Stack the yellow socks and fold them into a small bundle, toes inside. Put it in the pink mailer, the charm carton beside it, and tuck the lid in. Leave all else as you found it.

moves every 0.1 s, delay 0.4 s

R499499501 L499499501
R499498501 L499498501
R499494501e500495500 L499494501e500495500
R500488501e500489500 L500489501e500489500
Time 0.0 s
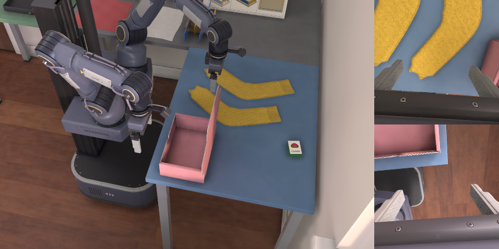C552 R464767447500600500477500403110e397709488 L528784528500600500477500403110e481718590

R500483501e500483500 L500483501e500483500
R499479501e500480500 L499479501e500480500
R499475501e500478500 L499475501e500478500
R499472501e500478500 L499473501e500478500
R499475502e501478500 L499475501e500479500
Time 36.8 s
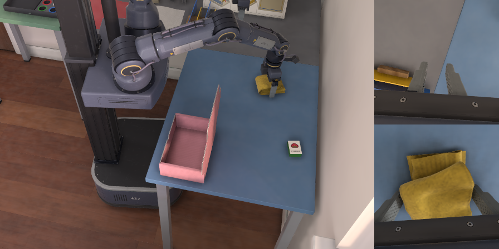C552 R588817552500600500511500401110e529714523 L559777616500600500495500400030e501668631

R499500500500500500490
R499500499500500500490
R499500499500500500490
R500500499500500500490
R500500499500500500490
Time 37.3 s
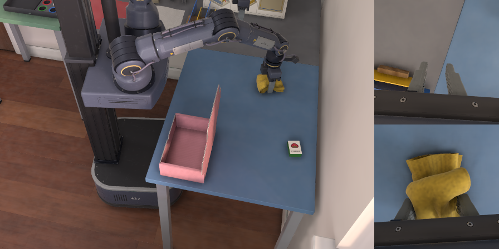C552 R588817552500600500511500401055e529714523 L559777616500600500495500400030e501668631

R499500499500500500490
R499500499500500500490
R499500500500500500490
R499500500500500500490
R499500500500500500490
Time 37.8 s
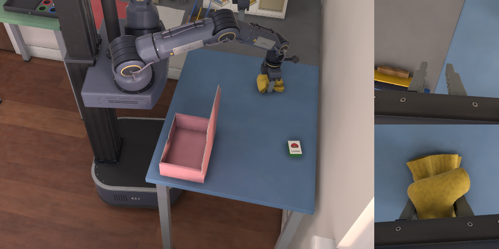C552 R588817552500600500512500401045e530714523 L559777616500600500495500400030e501668631

R499500500500500499490
R499500499500500499490
R499500499500500500490
R499500499500500500490
R499500500500500500490
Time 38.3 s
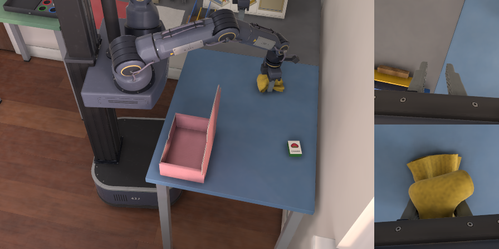C552 R588817552500600500512500401042e530714523 L559777616500600500495500400030e501668631

R499500500500500500490
R499500500500500500490
R499500499500500500490
R499500499500500500490
R499500499500500500490
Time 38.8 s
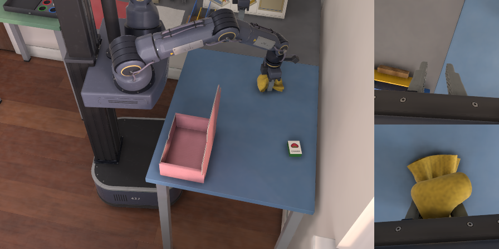C552 R588817552500600500512500401033e529714523 L559777616500600500495500400030e501668631

R499500499500500500490
R499501500500500500490
R499501500500500500490
R499500500500500500490
R499500499500501500490
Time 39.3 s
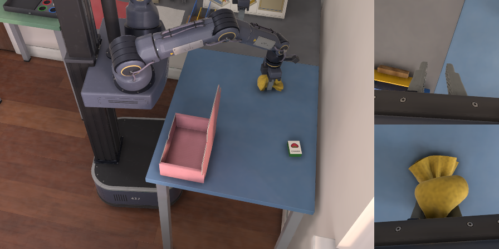C552 R588817552500600500512500401021e529714523 L559777616500600500495500400030e501668631

hold
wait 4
R499484500
R498467500
R496454499
R490453497500501500500
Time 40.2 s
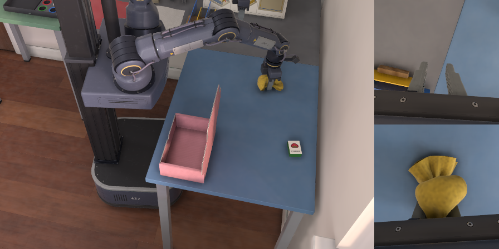C552 R588817552500600500511500401020e529714523 L559777616500600500495500400030e501668631

R477456493500502500500
R463464487500503500500
R450475483500503500500
R441485480500504500500
R436491478500504501500
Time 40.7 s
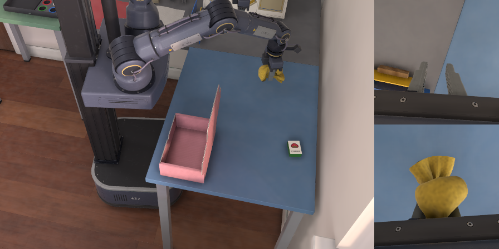C552 R586800552500600500510500401020e526702521 L559777616500600500495500400030e501668631

R434492478500505501500
R436492478500505501500e468470483
R436492479500505501500e466473483
R435492478499505501500e464474484
R435492477499505501500
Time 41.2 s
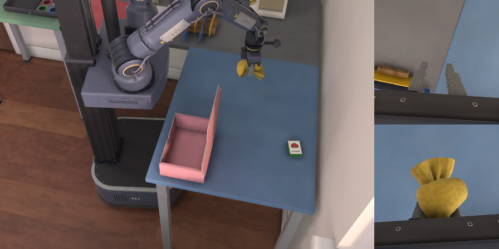C552 R560788543501600500505500400019e510677512 L559777616500600500495500400030e501668631

R439493472500505501500
R443495465500505500500
R454498455500506500500
R463500445499506501500
R476503438499506501500
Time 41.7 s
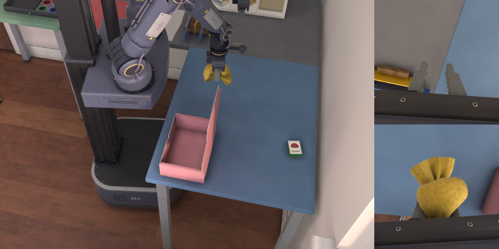C552 R526784532500600500496500400019e491662503 L559777616500600500495500400030e501668631

R486505434499506501500
R492506433499506500500
R495506435499506500500
R496505443499505500500
R498503456499504500500
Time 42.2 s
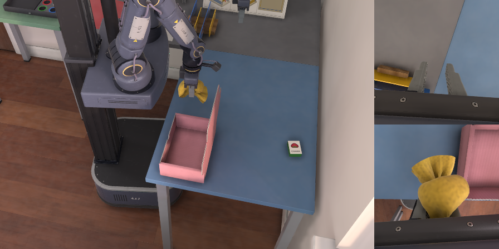C552 R504784507500600500487500401019e471656488 L559777616500600500495500400030e501668631

R499501476
R500500492
hold
hold
hold
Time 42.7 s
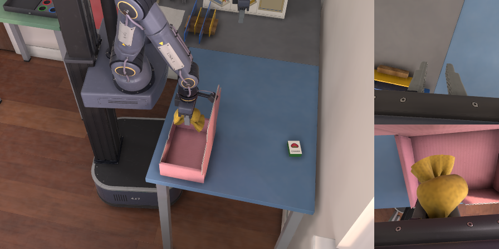C552 R501787477500600500478500402019e466658479 L559777615500600500495500400030e501668631

hold
hold
hold
R500500501
R500500501500501500500
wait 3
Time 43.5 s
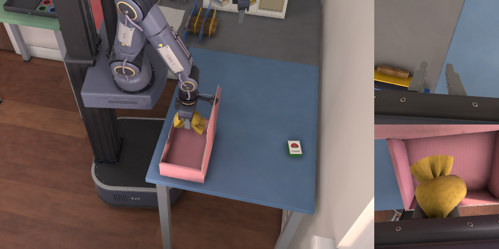C552 R501787475500600500478500402019e466658478 L559777615500600500495500400030e501668631

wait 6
R506513499
R513528497
R512538497
R505540499
R500539500
R499536500
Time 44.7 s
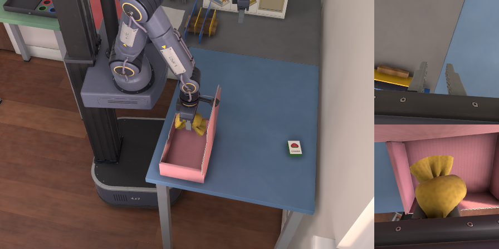C552 R503791475500600500478500403019e469659478 L559777616500600500495500400030e501668631

R499529500
R499519500
R499509500
hold
hold
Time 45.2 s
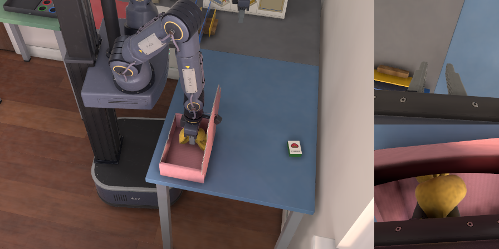C552 R505811475500600500478500403019e496673475 L559777615500600500495500400030e501668631

hold
R499500500500500500540
R499500500500501500540
R499499501500501500540
R499499501500500500540
R499499500500499500540
R499500500500500500528
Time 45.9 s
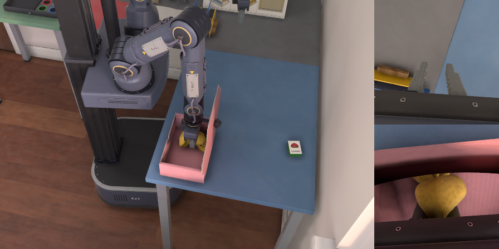C552 R506815474500600500478500402019e502678475 L559777615500600500495500400030e501668631

hold
R500497500500500500500
R500482500
R499467500
R498458501
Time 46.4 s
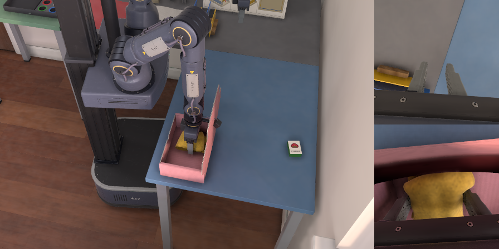C552 R505815475500600500478500403085e502678475 L559777615500600500495500400030e501668631

R499455502
R500455510
R501459521500499500500
R502472541500499499500
R503488558500498499500
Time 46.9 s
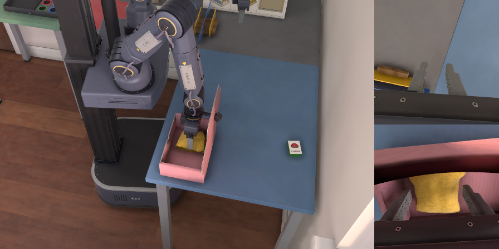C552 R505804474500600500478500403085e489668476 L559777615500600500495500400030e501668631

R504497566500498499500
R504500566500498499500
R504501566500498498500
R507501567501498498500
R519501561501498498500
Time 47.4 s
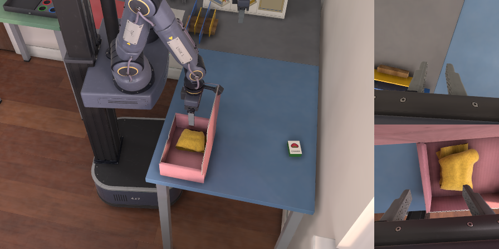C552 R507787491501600499480500402085e472658484 L559777615500600500495500400030e501668631

R534501550501497498500
R550501528501497498500
R560500505500498498500
R566500491500498498500
R565500486501498498500
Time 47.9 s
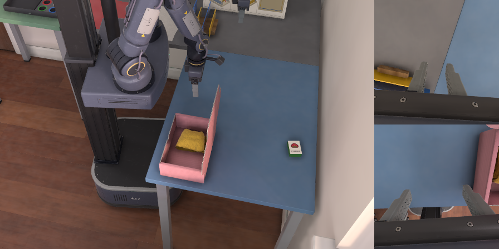C552 R512787524504600499483499401085e482657505 L559777616500600500495500400030e501668631

R566499484501498497500
R566499484500498497500
R564499485499498498500
R565499485500498498500
R566500485500498498500
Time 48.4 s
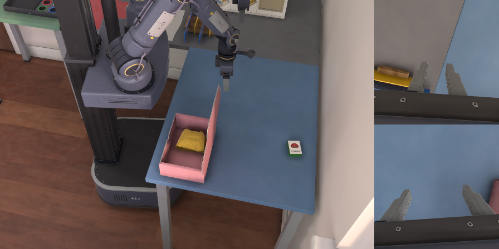C552 R543787529507600499487500401085e497666506 L559777616500600500495500400030e501668631

R564500485500498497500
R564500483500498497500
R561501479500498497500
R550506466500498497500
R535511452499498497500
